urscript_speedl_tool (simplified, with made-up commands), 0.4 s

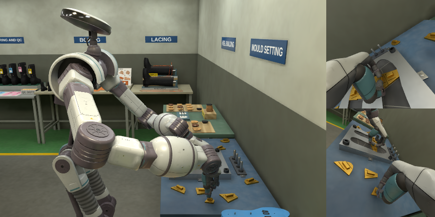R 203 683 1078, 0 100 0, 47 0 88, 0, tips 23 47 150, 26 65 151, 9 54 91. L 215 694 1385, 8 100 1, -99 8 -8, 0, tips 23 -42 133, 27 -69 135, 9 -55 79. Base. Camera 1547, 0 26 97, 100 1 0

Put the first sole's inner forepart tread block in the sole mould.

right: speedl(in_tool([-0.003, 0.003, 0.015, 0.00, 0.00, 0.00]), a=5)
right: rq_move(245)
right: set_thumb([-0.003, -0.021, 0.008])
right: set_index([-0.004, 0.025, 0.009])
right: set_middle([0.000, 0.001, 0.005])
left: speedl(in_tool([0.000, 0.000, 0.000, 0.00, 0.00, 0.00]), a=5)
left: rq_move(255)
left: set_thumb([0.000, 0.000, 0.000])
left: set_index([0.000, 0.000, 0.000])
left: set_middle([0.000, 0.000, 0.000])
set_base([0.000, 0.000, 0.000])
